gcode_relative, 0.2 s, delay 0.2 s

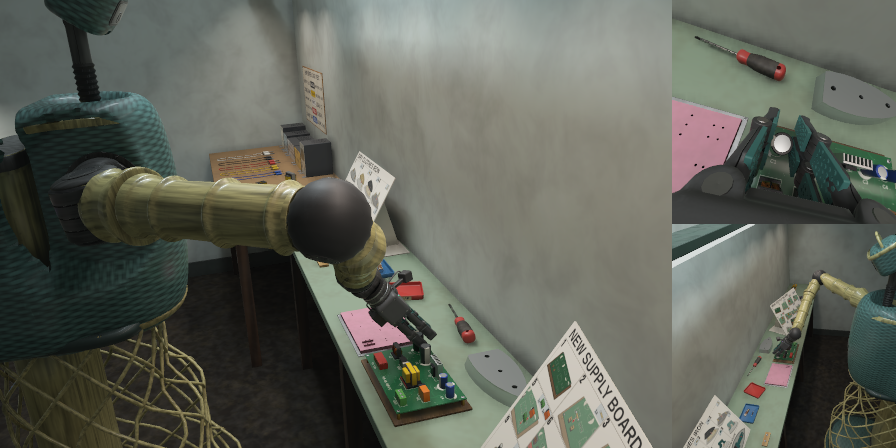R 699 -176 70, 63 4 -77, 6 -100 0, 23. Camera 344 -1323 778, 14 93 -34, 98 -18 -7

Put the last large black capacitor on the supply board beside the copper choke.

G91 G1 X0.9 Y0.3 Z-3.8 A0.0 B0.0 C0.0 S12.4
